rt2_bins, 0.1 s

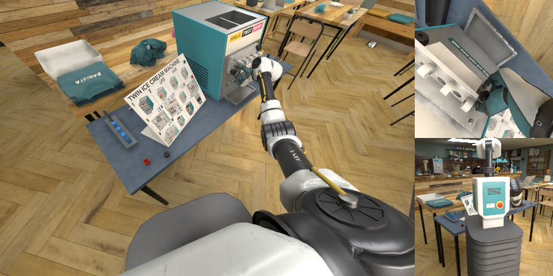R 734 -438 931, 91 42 0, 7 -15 -99, 22, tips 17 21 124, 15 73 125, 7 43 74, -10 40 66, -21 39 59. Base. Head -20 52. Camera 107 -31 1363, 51 -21 -84, -34 -94 3

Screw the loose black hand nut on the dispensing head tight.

0 127 129 128 105 117 128 194 128 128 128 128 128 128 128 128 128 128 128 128 128 128 128 128 128 128 128 128
